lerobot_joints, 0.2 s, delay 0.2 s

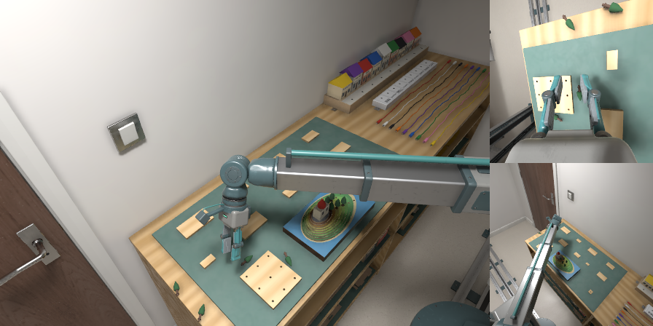R joints -37 90 178 178 28 -86 -49, 652 580 941, -23 41 -88, 96 -4 -27, 32. Torso joints 659. Base. Camera 247 843 1696, 56 -48 -68, -69 -72 -7
{"j1.pos": -36.7, "j2.pos": 89.5, "j3.pos": 178.2, "j4.pos": 178.1, "j5.pos": 27.9, "j6.pos": -86.4, "j7.pos": -48.6, "grip.pos": 33, "t1.pos": 658.8, "forward.pos": 0.0, "left.pos": 0.0, "turn_left.pos": 0.0}

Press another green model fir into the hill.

{"j1.pos": -45.7, "j2.pos": 88.5, "j3.pos": 215.6, "j4.pos": 215.6, "j5.pos": 14.7, "j6.pos": -86.2, "j7.pos": -74.4, "grip.pos": 33, "t1.pos": 658.7, "forward.pos": 0.0, "left.pos": 0.0, "turn_left.pos": 0.0}
